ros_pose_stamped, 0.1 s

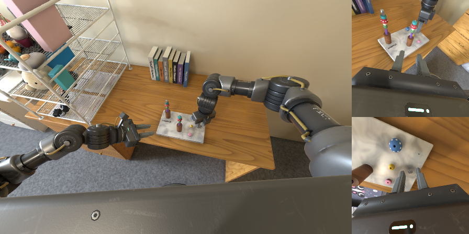R 498 -169 790, 0 0 -100, 31 -95 0, 28. L 420 99 906, 36 -77 -53, -90 -43 0, 32. Camera 120 -4 1469, 54 -3 -84, -6 -100 0
right_pose: {position: {x: 0.4983, y: -0.1685, z: 0.7904}, orientation: {x: 0.988, y: 0.156, z: -0.001, w: 0.002}}
right_gripper: {position: 0.0279}
left_pose: {position: {x: 0.4202, y: 0.0988, z: 0.9061}, orientation: {x: 0.740, y: -0.466, z: 0.409, w: 0.259}}
left_gripper: {position: 0.0318}

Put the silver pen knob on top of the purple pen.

right_pose: {position: {x: 0.4983, y: -0.1685, z: 0.7774}, orientation: {x: 0.988, y: 0.156, z: 0.001, w: 0.001}}
left_pose: {position: {x: 0.4199, y: 0.0988, z: 0.9059}, orientation: {x: 0.740, y: -0.466, z: 0.409, w: 0.259}}
